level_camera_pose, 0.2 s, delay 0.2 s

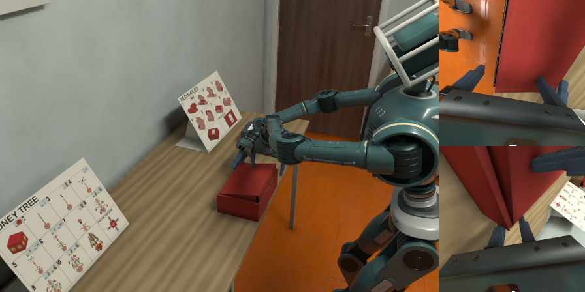R 37 918 1432, -55 67 -49, -27 -70 -66, 28. L 164 877 1349, -7 100 3, -92 -7 39, 110. Base. Camera 1763, -2 49 87, 100 3 0
R509729608445567451473430434028 L541719587493600503408493539110 B500500500

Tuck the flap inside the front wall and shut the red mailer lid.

L542724587495600503408494539110
